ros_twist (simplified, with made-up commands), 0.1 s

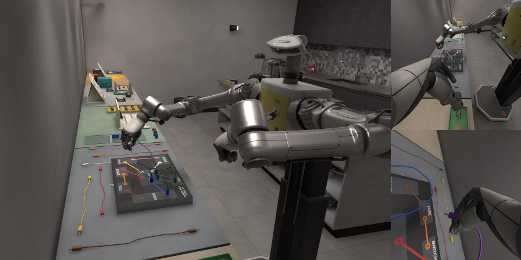R 716 -271 219, 26 -24 -94, 73 68 3, 0, tips 18 40 122, 19 62 123, 7 49 68, -11 47 60. L 463 373 406, -43 -16 -89, -34 94 0, 15, tips 16 -29 122, 18 -73 123, 7 -47 80, -11 -43 71. Base. Camera 840 1062 759, -31 -90 -32, -95 31 4

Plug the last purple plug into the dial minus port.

right_twist: {linear: {x: -0.131, y: 0.005, z: 0.032}, angular: {x: -0.28, y: -0.44, z: 1.05}}
right_gripper: {position: 0.000}
right_thumb: {thumb_x: 0.000, thumb_y: 0.000, thumb_z: 0.000}
right_index: {index_x: 0.000, index_y: 0.000, index_z: 0.000}
right_middle: {middle_x: 0.000, middle_y: 0.000, middle_z: 0.000}
right_ring: {ring_x: 0.000, ring_y: 0.000, ring_z: 0.000}
left_twist: {linear: {x: 0.000, y: 0.000, z: 0.000}, angular: {x: 0.00, y: 0.00, z: 0.00}}
left_gripper: {position: 0.015}
left_thumb: {thumb_x: 0.000, thumb_y: 0.000, thumb_z: 0.000}
left_index: {index_x: 0.000, index_y: 0.000, index_z: 0.000}
left_middle: {middle_x: 0.000, middle_y: 0.000, middle_z: 0.000}
left_ring: {ring_x: 0.000, ring_y: 0.000, ring_z: 0.000}
cmd_vel: {linear: {x: 0.000, y: 0.000}, angular: {z: 0.00}}
